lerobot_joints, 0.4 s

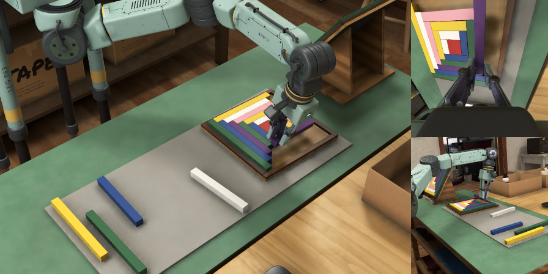R joints -54 106 95 65 -109 -107 -98, 752 233 872, -26 2 -97, 96 -5 -26, 17. Torso joints 569. Base. Camera 1419 -580 1769, -57 50 -66, 66 75 0
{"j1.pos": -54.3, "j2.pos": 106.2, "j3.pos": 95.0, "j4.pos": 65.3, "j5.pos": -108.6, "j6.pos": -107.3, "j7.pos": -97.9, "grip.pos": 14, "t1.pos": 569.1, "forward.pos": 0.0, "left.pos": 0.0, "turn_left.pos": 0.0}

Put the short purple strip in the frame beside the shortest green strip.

{"j1.pos": -54.6, "j2.pos": 104.8, "j3.pos": 95.3, "j4.pos": 66.0, "j5.pos": -107.8, "j6.pos": -106.3, "j7.pos": -98.5, "grip.pos": 9, "t1.pos": 569.1, "forward.pos": -0.2, "left.pos": -0.1, "turn_left.pos": 0.0}
